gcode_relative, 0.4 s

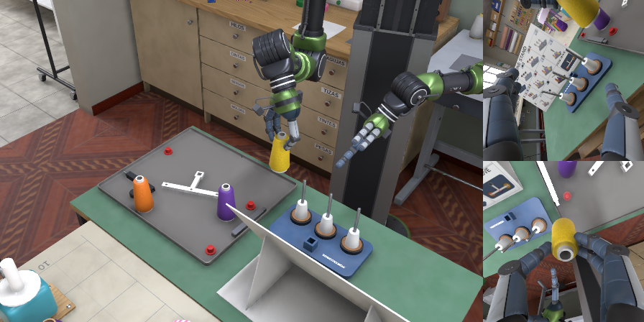R 447 -200 1051, -2 -3 -100, -63 -78 4, 31, tips 0 -24 144, 12 24 146, -12 25 146. L 376 -33 998, 87 -41 -28, -42 -30 -86, 126, tips 0 75 145, 12 -74 147, -12 -74 147. Base. Camera 1405 45 1787, -73 -27 -63, -35 94 0

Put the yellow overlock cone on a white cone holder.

T1 G91 G1 X31.0 Y55.3 Z17.7 A0.0 B0.3 C2.5 S16.7
T2 G91 G1 X0.2 Y0.4 Z-0.1
